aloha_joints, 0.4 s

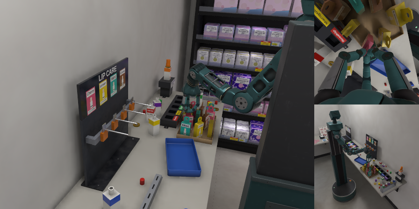R joints -59 23 87 -21 -76 -148, 359 395 141, 0 0 -100, -90 -44 0, 1, tips 0 -10 152, 7 4 151, -7 4 151. Torso joints 832. Base. Camera -856 243 708, 88 24 -41, 28 -96 5
[-1.037, 0.400, 1.520, -0.374, -1.324, -2.581, 0.01, 0.000, -0.010, 0.152, 0.007, 0.004, 0.151, -0.007, 0.004, 0.151, 0.832, 0.000, 0.000, 0.000]

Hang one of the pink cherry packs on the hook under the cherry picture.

[-1.039, 0.471, 1.687, -0.363, -1.548, -2.667, 0.00, 0.000, 0.000, 0.148, 0.002, -0.002, 0.147, -0.002, -0.002, 0.147, 0.832, 0.000, 0.000, 0.000]
